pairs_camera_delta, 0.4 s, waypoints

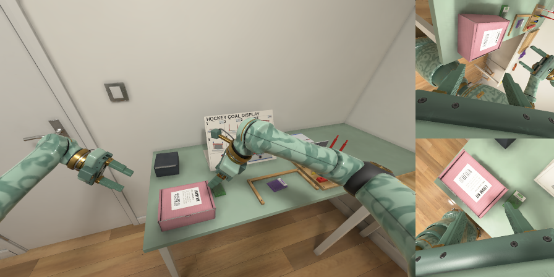R 27 125 473, -43 64 63, 36 -52 77, 70. L -283 142 469, 80 54 25, 59 -74 -31, 70. Base. Camera 578, 0 -83 -55

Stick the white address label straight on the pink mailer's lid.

done
